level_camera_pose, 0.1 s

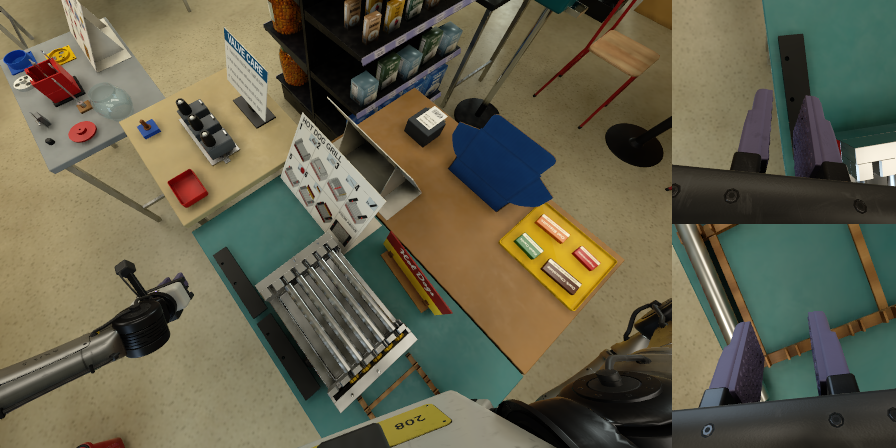R 309 794 -238, -53 82 -22, -39 -1 92, 36. L -391 642 93, -24 78 57, 92 0 39, 20. Base. Head -17 69. Camera 942, 0 93 36, 100 0 0
R577699191447582478461499592036 L402661273476578557592500539020 B500500500 E500500

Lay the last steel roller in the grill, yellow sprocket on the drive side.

R588704184450582471448499586036
